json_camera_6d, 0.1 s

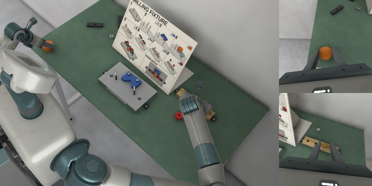R 277 36 1403, 34 -5 94, 84 46 -28, 40. L -484 -259 1640, 29 5 95, 84 47 -28, 55. Camera 2124, 2 -54 -84
{"right": {"position": [0.277, 0.036, 1.403], "rotation": [0.416, -0.889, -0.194, 0.844, 0.456, -0.282], "gripper": 0.040}, "left": {"position": [-0.484, -0.259, 1.640], "rotation": [0.462, -0.882, -0.094, 0.836, 0.468, -0.284], "gripper": 0.055}}

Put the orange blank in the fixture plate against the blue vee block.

{"right": {"position": [0.277, 0.036, 1.403], "rotation": [0.415, -0.889, -0.194, 0.844, 0.456, -0.282], "gripper": 0.040}, "left": {"position": [-0.484, -0.264, 1.633], "rotation": [0.462, -0.882, -0.093, 0.837, 0.468, -0.284], "gripper": 0.045}}
